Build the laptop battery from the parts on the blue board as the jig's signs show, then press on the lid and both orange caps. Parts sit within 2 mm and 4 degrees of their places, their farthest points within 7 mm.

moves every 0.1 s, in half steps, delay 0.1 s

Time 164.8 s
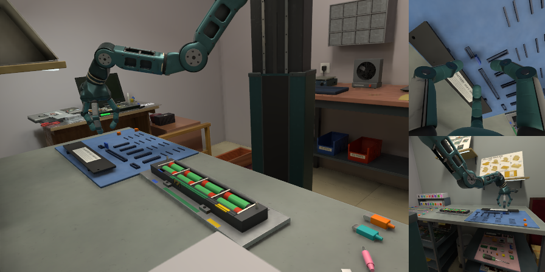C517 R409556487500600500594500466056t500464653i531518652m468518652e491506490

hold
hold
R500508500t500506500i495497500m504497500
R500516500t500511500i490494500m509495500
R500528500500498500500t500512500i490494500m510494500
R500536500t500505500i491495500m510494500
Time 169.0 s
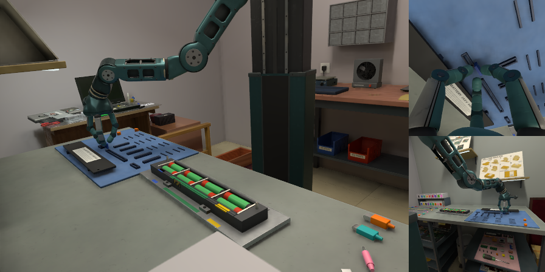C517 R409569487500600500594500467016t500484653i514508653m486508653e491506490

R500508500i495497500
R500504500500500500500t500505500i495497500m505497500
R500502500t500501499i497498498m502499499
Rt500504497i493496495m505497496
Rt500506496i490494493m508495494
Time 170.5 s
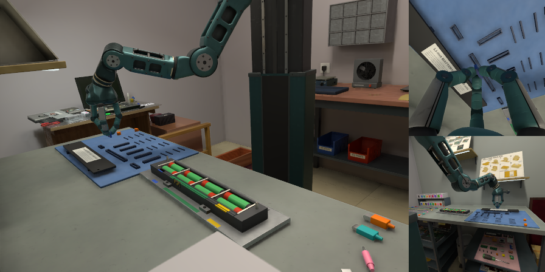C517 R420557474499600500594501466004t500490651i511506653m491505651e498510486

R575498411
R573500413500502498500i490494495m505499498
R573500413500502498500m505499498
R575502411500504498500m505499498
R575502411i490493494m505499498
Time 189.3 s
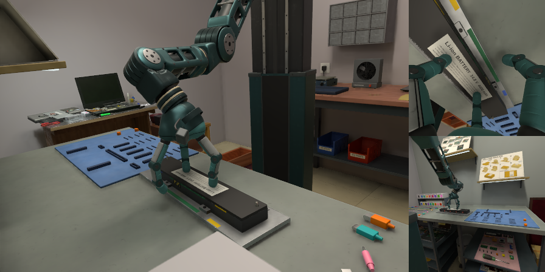C517 R487565390500600501409500541098t500443652i550529652m451528651e508499450

R500508502m499501502
R500500500t500501500m499501502
R500492500
R500488500
R500490500m500500499
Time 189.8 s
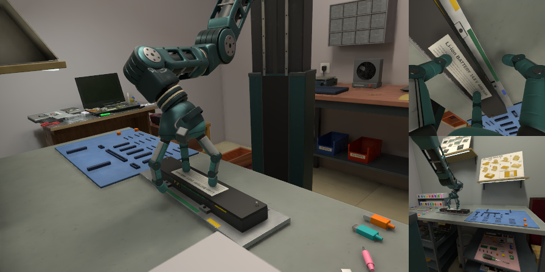C517 R487563390500600501409500541098t500443652i550529652m450529654e509500451

hold
Rm501500499
hold
R500500500t500502500i497498500m501499499
R500496500t500508500i492496500m506497500
R498492504500502500500t500511500i489494500m510494500
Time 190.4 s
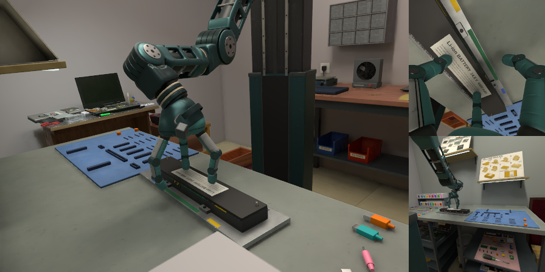C517 R487562390500600500409500541096t500444652i549528652m451528653e509500451

R492488515500508500500t500512500i489494500m511494500
R483488532500514500500t500512500i490494500m510494500
R464488561500526500500t500512500i490494500m510494500
R449492585500538500500t500512500i490494500m510494500
R442496601500546500500t500512500i490494500m511494500
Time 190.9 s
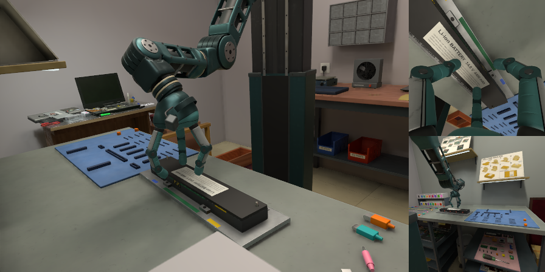C517 R483559397500600500414500551063t500461652i534520652m464521653e510505458

R439498609500550500500t500510500i490494500m511494500
R437500610500550500500t500505500i496498500m505497500
R437500608502550500500t500503500i496498500m505497500
R437502608502550500500t500506498i494496497m507496497
R437502608502550500500t500501500i498499500m502499500
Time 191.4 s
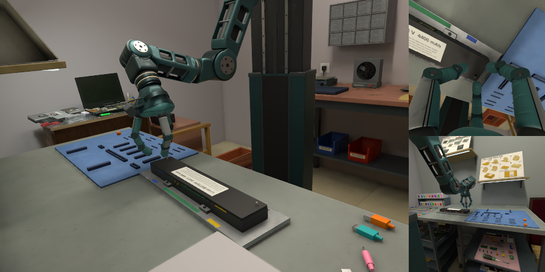C517 R466559427500600499446501584037t500474652i524514652m477514653e511513477

R437500608502550500500
R437500610502550500500
R437500610500550500500
R437500608500550502500
R437500608502548502500
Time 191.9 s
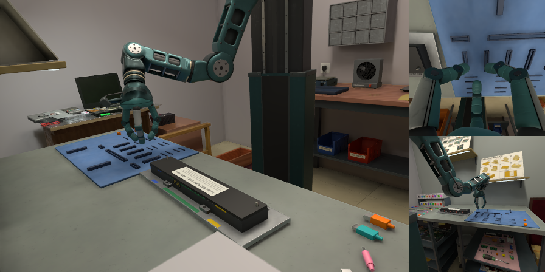C517 R448559460501600499497501600032t500476652i522512652m479512653e510515492

R435502608502550500500
R435500608502550500500
R437500608502550500500
R437500608502550500500
R437500608502548500500
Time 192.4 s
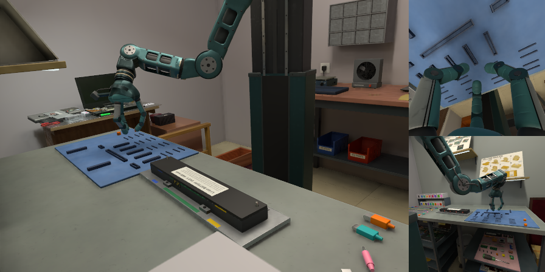C517 R430559491501600499544501590032t500476652i522512652m479512653e501511502

R437506608502548502500
R437512606502550502500
R442518603502548500500
R447524593502542500500
R459526566502530502500
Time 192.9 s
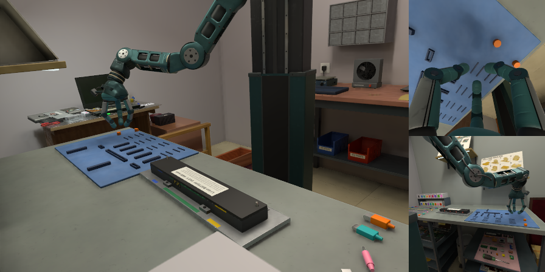C517 R415562518501600499577500564033t500476652i522512652m479512653e491504512

R474522540502520502500
R490512517
R498504504
hold
hold
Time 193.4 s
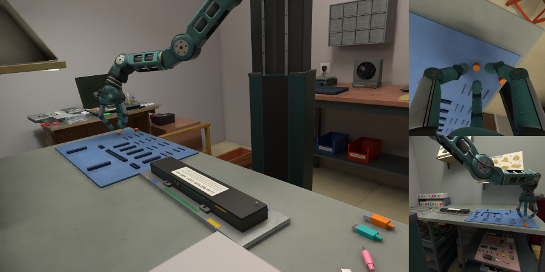C517 R409566529500600500586500550033t500476652i522512652m479512653e486498517

hold
hold
R498500498
R498500496
hold
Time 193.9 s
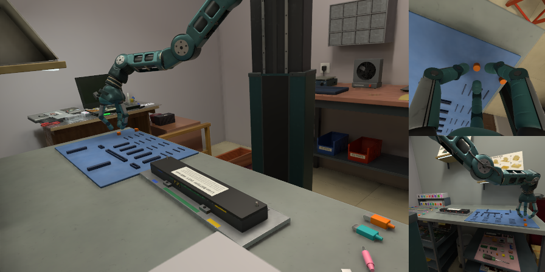C517 R409566529500600500586500551033t500476652i522512652m479512653e485498517

hold
hold
R502514502t500505500i495497500m505497500
R504528502500502500500t500511500i491495500m510494500
R502528502t500509500m508496500
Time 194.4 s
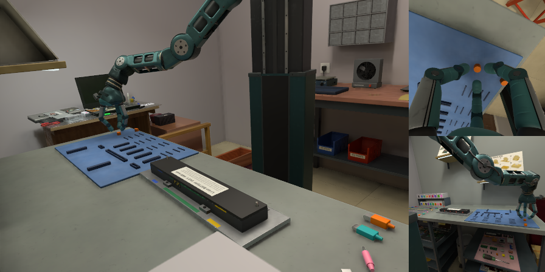C517 R409569528500600500587500550024t500480653i518510653m482510653e485497517

R500520500t500504499i495497498m505497498
R500510500500500502500t500501500i498499500m502499500
R500504500t500501500i499499500m502499500
Rt500505499i495497498m506497498
Rt500506497i493496496m507496496
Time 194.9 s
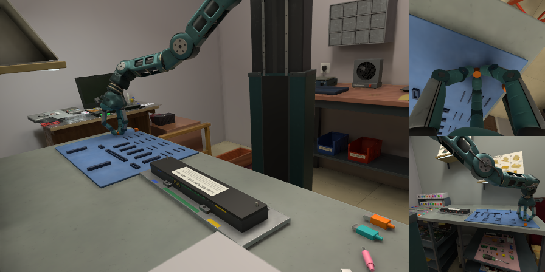C517 R409572529500600500587500550013t500485652i513508652m487507653e485497517

Rm507496496
Rt500505498i494496497
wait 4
R502502500
hold
hold
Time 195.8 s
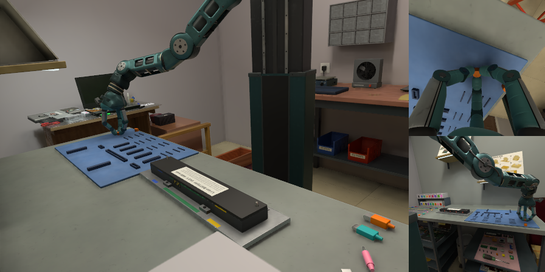C517 R409572529499600500587501550010t500486652i512507651m489507652e485497517

hold
R500484500
R502466498
R508450485500498500500
R521446468500494500500
R538450439500488500500
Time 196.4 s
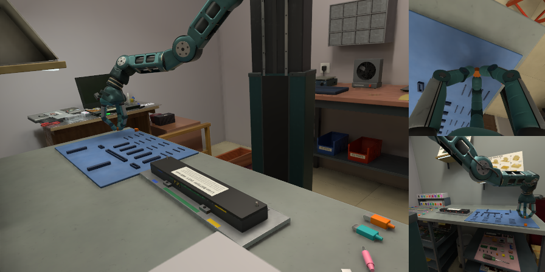C517 R410564527499600500586501551010t500486652i512507652m489507652e490502514

R554460417500484498500
R564474400500482498500
R567490394500482500500
R569498392498480498500
R569500392498480498500
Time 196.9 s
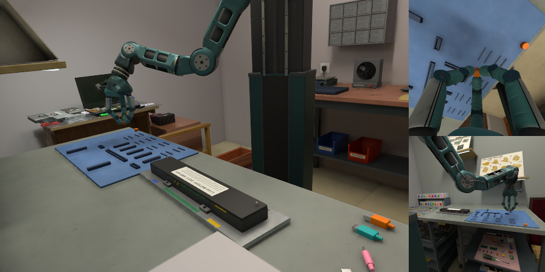C517 R424556505499600501578501562010t500486652i512507652m489507652e502512504

R567500392500482500500
R567502392500482500500
R567500394498480498500
R569500392498480498500
R569500394498480500500
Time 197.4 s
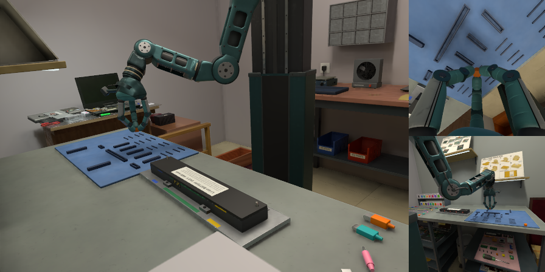C517 R443556475499600500565500576010t500486652i512507652m489507652e517518495

R567502394498480500500
R567502394498482498500
R567502394500482498500
R564506400500482500500
R557508409498484500500
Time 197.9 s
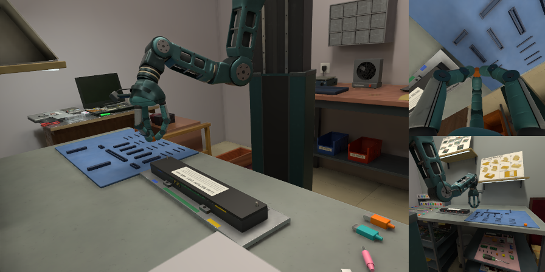C517 R463557442500600501549499587010t500486652i512507652m489507652e527520488

R543510434498488500500
R526510458498492500500
R512508479
R503506494
hold
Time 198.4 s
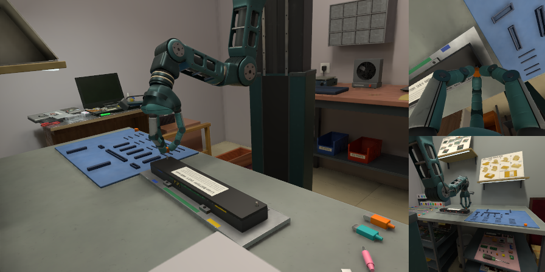C517 R472559429499600500542500591010t500486652i512507652m489507652e528520486

R500502502
hold
hold
R500506500
R500514500
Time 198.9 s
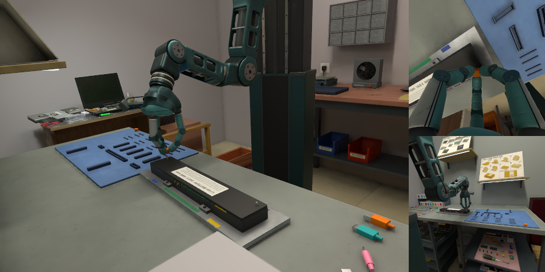C517 R472560429500600500542500591010t500486652i512507652m489507652e528520486

R500516500
R500514500
R500508500t500506497i495496498m506497498
R500504500
hold
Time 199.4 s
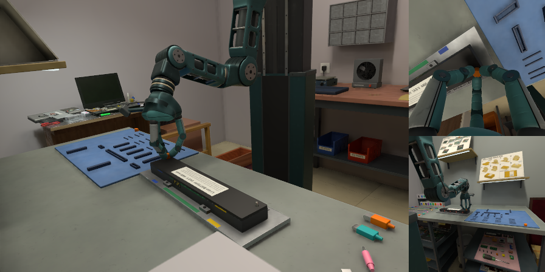C517 R472563429500600500542500591010t500487652i512507652m488507652e529520486

hold
hold
Rt500503499i497498499m503498499
Rt500500501i499500500m501500500
Rt500499500i501500500m499500500
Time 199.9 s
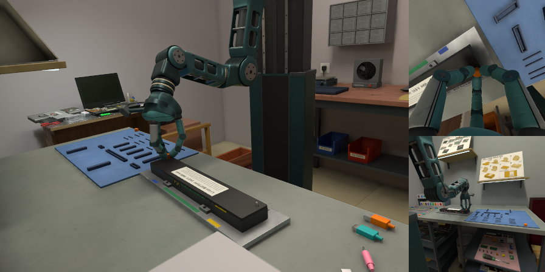C517 R472563429500600500542500591011t500486652i512507652m488507653e529520487

Rt500499500i502501500m499501500
Rt500498499i502501500m498501500
hold
hold
Rt500499500m498501499
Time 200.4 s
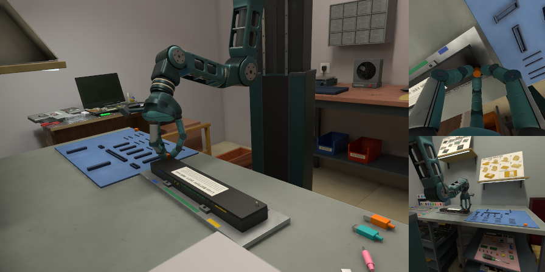C517 R472563429500600500542500591016t500483652i515508653m486508653e529520487

hold
Ri501500500
R500496500
R500490500
R500486500t500499500
R498488500
R498492500
